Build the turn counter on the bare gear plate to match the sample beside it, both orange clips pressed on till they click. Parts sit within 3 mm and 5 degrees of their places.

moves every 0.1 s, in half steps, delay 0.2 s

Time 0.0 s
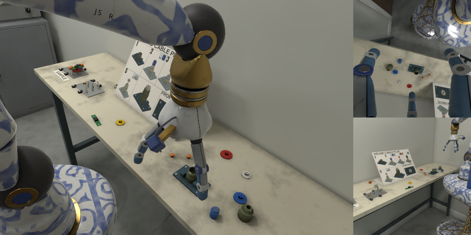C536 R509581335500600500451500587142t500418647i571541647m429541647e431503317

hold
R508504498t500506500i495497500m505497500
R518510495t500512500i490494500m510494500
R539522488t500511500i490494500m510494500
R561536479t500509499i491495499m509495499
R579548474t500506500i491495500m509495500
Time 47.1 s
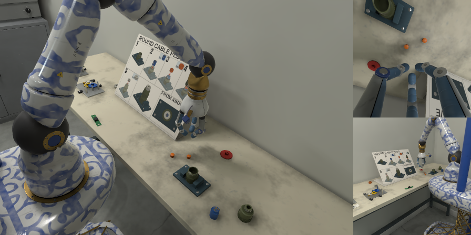C536 R525625409499600500435499576016t500484647i514508647m486508647e462516389

R612540499500508498500
R586540504
R550536506500504496500
R522524505
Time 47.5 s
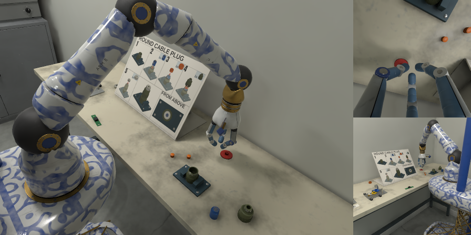C536 R553633406499600500440499580016t500484647i514508647m486508647e485534393

R506512504
hold
R500500502502500500500
hold
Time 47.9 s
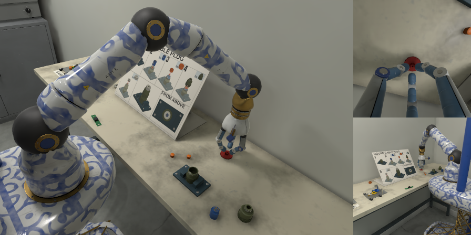C536 R558638406500600500441500581016t500484647i514508647m486508647e487537393

hold
R500508502t500498500i502501500m498501500
R498516500
R498520500
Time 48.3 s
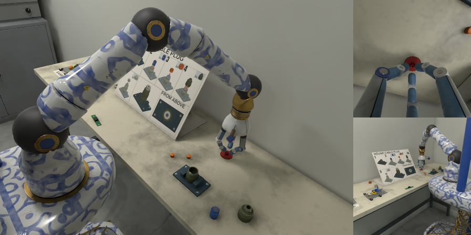C536 R558638406500600500441500581016t500484647i514508647m486508647e487537393

R498518500
R500514500
R500508500
R500504500
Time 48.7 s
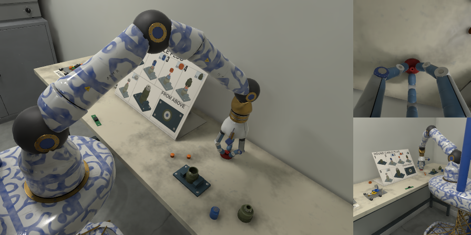C536 R558641406500600500441500581020t500482647i516509647m484509647e488538393

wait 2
Rt500505500i495498500m505498500
hold
Rt500505500i495497500m505498500
Rt500505500i495497500m505497500
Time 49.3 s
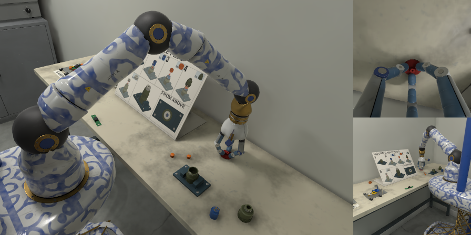C536 R558642406500600500441500581018t500483647i515509647m485508647e489539393

Rt500505500i500499500m504497500
Rt500501499i498499499m502499499
Rt500503498i494497497m505497497
Rm504497497
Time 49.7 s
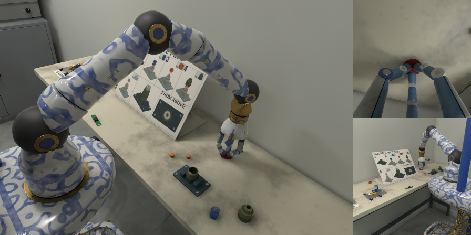C536 R558642406500600501441500581009t500489647i512507647m490507647e488539393

R500494500i495497497
R500480500e490492506
R488460499500504500500
R464446500500510500500
R432442501498514500500
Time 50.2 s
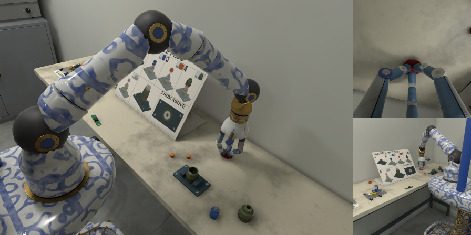C536 R558640406500600500441500581008t500489647i511506646m490506647e488538394

R400450505498518500500
R377460512500520500500
R367466518500518502500
R367472528498518502500
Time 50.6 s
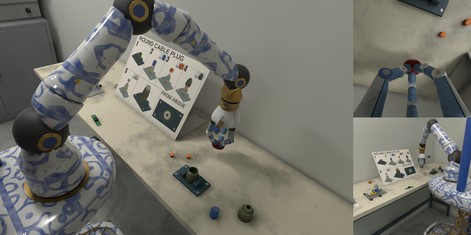C536 R545630407501600500449500586008t500489647i511506646m490506647e476526393

R366476536498518502500
R368480546500518502500
R371484554500518502500e423472480
R375488564498518502500
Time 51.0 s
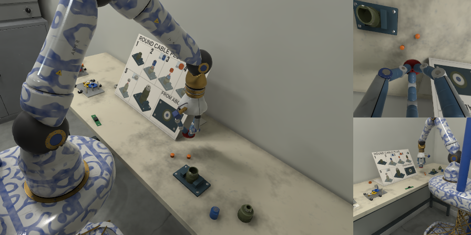C536 R518624412501600500461500592008t500489647i511506646m490506647e455513388

R379490573498518502500
R384492579500520502500
R390494585500518502500
R392496591500518502500
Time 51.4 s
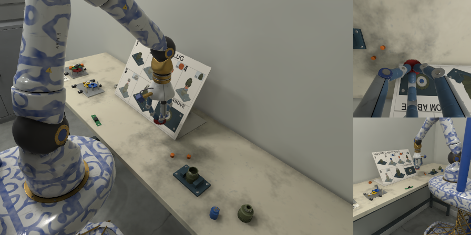C536 R492621425501600500473501596008t500489647i511506646m490506647e441508384

R396498595502518500500
R399500598502516500500e460516542
R401502600502516502500e458524552
R401506600502516502500t500504498i497498499
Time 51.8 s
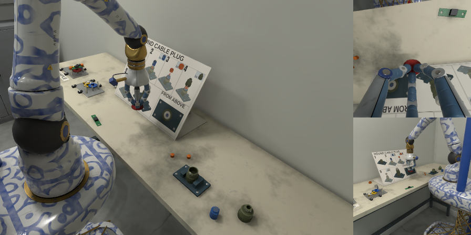C536 R469620443501600500486501599008t500489647i511506646m490506647e433509388

R401508600502516502500
R399510598502516500500
R397512597502516500500
R396514595502516500500i495497498m504499498
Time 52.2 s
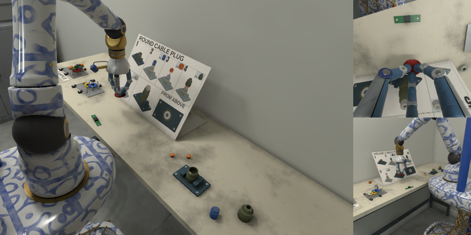C536 R448621463501600500498500600008t500489647i511506647m490506647e424514399

R398518591502516502500
R400524588502516502500e449564558
R406530576502516500500
R425534557502514500500
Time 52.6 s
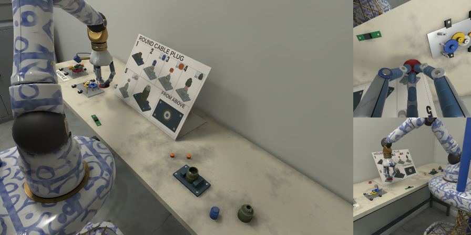C536 R424624485501600499511501599008t500489646i511506647m490506647e412528414

R454532536502510502500
R479524517502506502500
hold
R500502502
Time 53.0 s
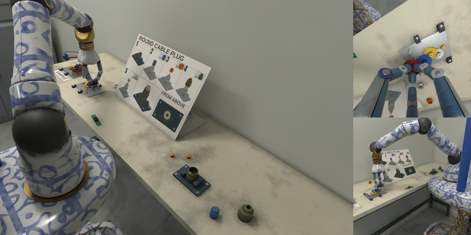C536 R410631495501600499520501598008t500489646i511506647m490506647e406537420

hold
hold
hold
R500500498504496502500
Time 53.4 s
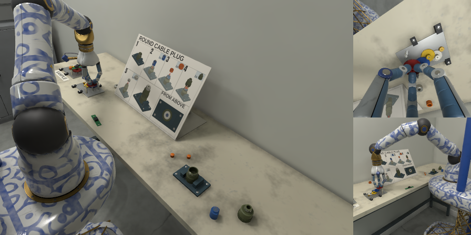C536 R410632495501600500520500598008t500489646i511506647m490506647e406538421

R500502496506494504500
R500504496504494504500
R500506498
R500508500
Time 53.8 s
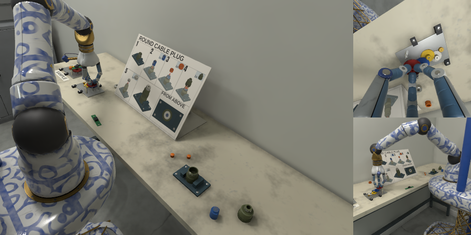C536 R410632495499600502518498598008t500489646i511506647m490506647e407536420

R502508500
R502510500
R500510500
R500512500
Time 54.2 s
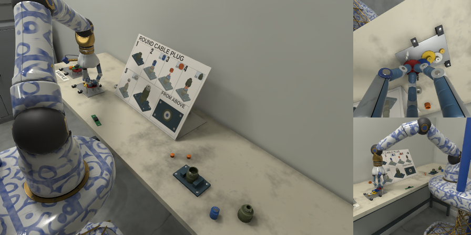C536 R410633495498600502517498599008t500489646i511506647m490506647e408536420

R500512500
hold
hold
hold
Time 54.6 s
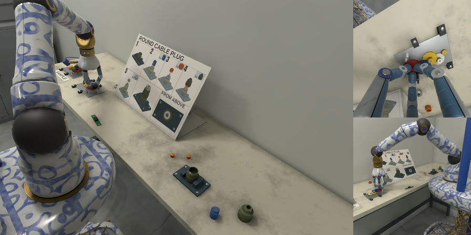C536 R410636495498600502517498599008t500489646i511506647m490506647e407537421

Rt500501499i498499499m502499499
Rt500500501i500500501m501500500
Rt500499500i501500500m499501500
Rt500498500i502501500m498501500
Rt500498499i502501499
Rt500497500i503502500m497502500
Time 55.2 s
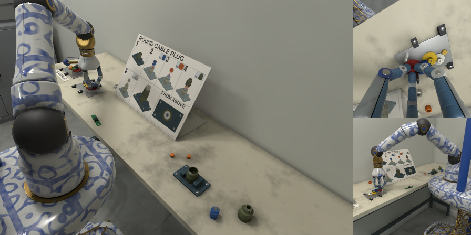C536 R410636495498600502517498599010t500488647i512507648m489507647e407537421

hold
Rm498501500
R500494500
R500482500
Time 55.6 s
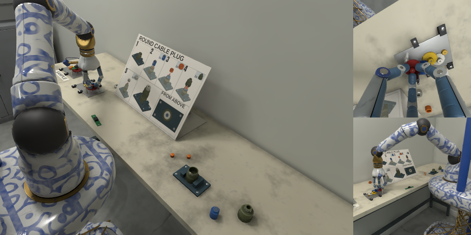C536 R410636495498600502517498599016t500485647i514508647m487509647e407537421

R502470492500510500500t500499500
R509464476500526500500
R518466453500544500500i500499499
R525474425498556500500
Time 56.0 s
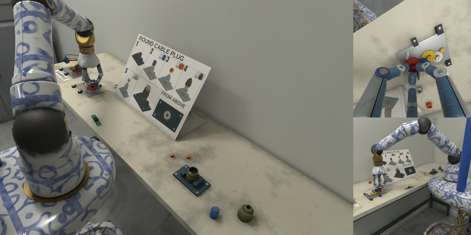C536 R410632494498600503521498598017t500484647i515509647m486509647e408536419

R532486409498560500500
R535494401498562500500m500499500
R537502402496560500500e497458442
R537508400496560500500e496464446
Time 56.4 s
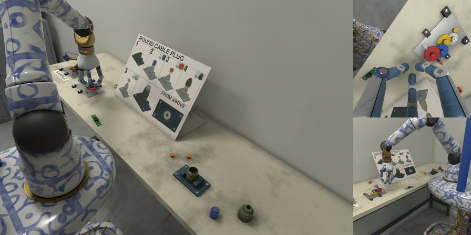C536 R416628479499600503558498582017t500484647i514508646m486509647e407525409

R537514400496560500500
R535518401496560498500
R532524409496560498500
R530532419496558498500
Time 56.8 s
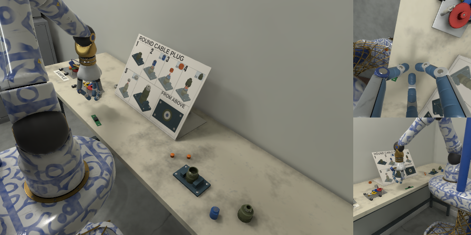C536 R424630456499600502589500545017t500484647i514508646m486508647e408515395

R523532439496548500500
R514528467496532500500
R505520486498518498500
hold
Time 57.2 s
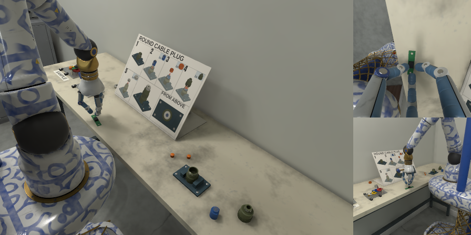C536 R429636443499600500599501514017t500484647i514508646m486508647e409513392

hold
hold
hold
R498508502t500496500i503502500m497502500
R496518504500502502500
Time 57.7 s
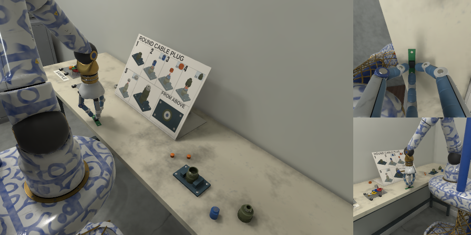C536 R429638442501600500600499509017t500484647i514508646m486508647e408514393

R498522502
R500518502500500500500
R500512500
R500508500
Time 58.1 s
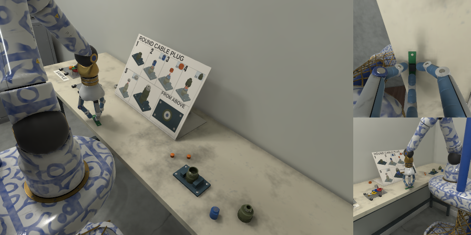C536 R428641443500600500600500508023t500480647i517509646m483509647e407516395

R500504500
hold
hold
hold
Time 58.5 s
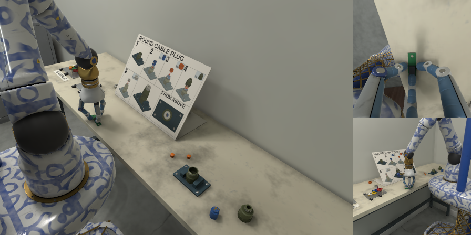C536 R428643443500600500600500508024t500480647i517510646m483510646e407517397

Rt500505500i496498500m504498500
hold
Rt500505500i496498500
Rt500503499i497499499m502499499
Rt500503498i496498498m503498498
Rt500504498i495497498m504498498
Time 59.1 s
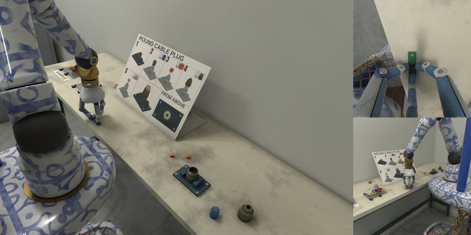C536 R428643443500600500600500508016t500484647i515508647m487508646e407517397

R500496500500498500500m503498499
R500486500500494500500i496497498
R496474508500482500500
R491464524500462500500i497496498
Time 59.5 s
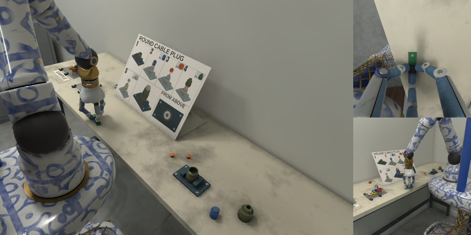C536 R428643443500600500600500509014t500485646i513508646m488507645e407517397

R484460543500446500500
R479462559500438502500e500504506
R475466569500434502500
R475470575500434500500
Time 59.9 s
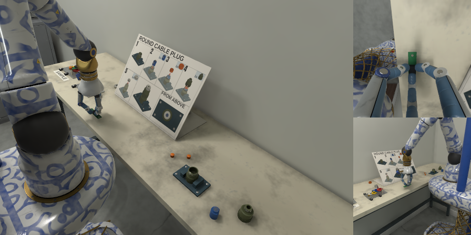C536 R427636448500600500595500532014t500485646i513508646m488507646e408515394

R474474579500434500500
R472478581500434502500
R472482581502434502500
R472484583502434502500
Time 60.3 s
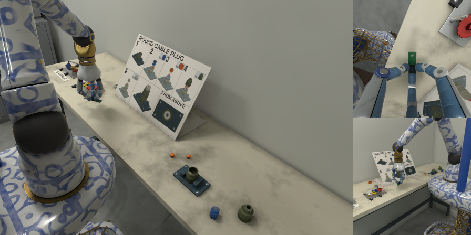C536 R421629463500600500569500573014t500485646i514508646m488507646e408518399

R472488583502434500500
R472494583502434502500
R472500577502436502500
R477508567502440502500
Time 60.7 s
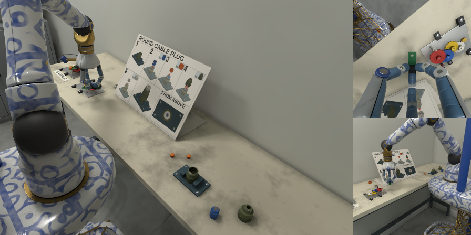C536 R414626482500600500521500598014t500485646i514508646m488507646e409527412

R482514549502448500500
R489518528502464500500
R495514512502478500500e496512510
hold
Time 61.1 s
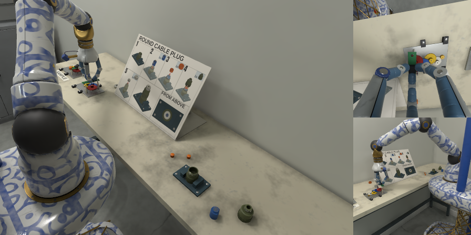C536 R410627494500600500484500599014t500485646i514508646m488507646e411534419

hold
hold
R500500500i497496498m503500499
hold
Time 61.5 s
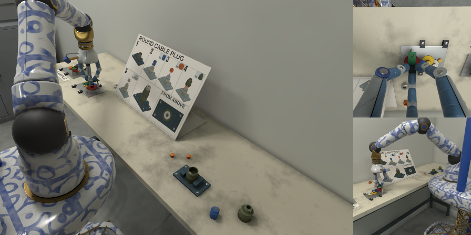C536 R409629495500600500474500597014t500485646i514508646m488507646e410535420

R500502500504500496500
R500502500506500492500
R500504500506500494500
R502506500
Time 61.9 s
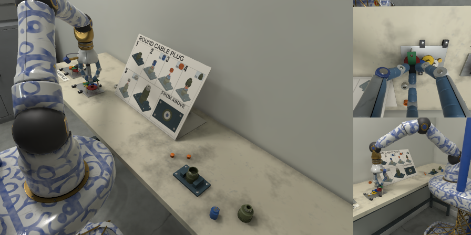C536 R410629496501600501475499597014t500485646i514507646m488508646e410535420

R502508500
R500508498
R500508498i496497498m502498499
R500508498
